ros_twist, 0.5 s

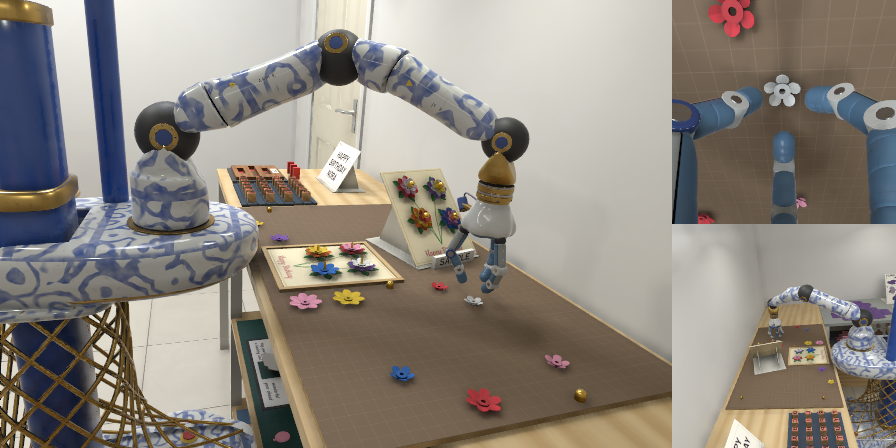R 594 -243 60, 0 1 -100, 87 -50 -1, 36, tips 0 -26 146, 23 13 146, -23 13 147. Base. Camera 108 -894 402, 29 90 -32, 96 -28 7

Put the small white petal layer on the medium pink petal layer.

twist: {linear: {x: 0.000, y: -0.001, z: -0.056}, angular: {x: -0.01, y: 0.00, z: -0.04}}
gripper: {position: 0.036}
thumb: {thumb_x: 0.000, thumb_y: 0.000, thumb_z: 0.000}
index: {index_x: 0.000, index_y: 0.000, index_z: 0.000}
middle: {middle_x: 0.000, middle_y: 0.000, middle_z: 0.000}
cmd_vel: {linear: {x: 0.000, y: 0.000}, angular: {z: 0.000}}
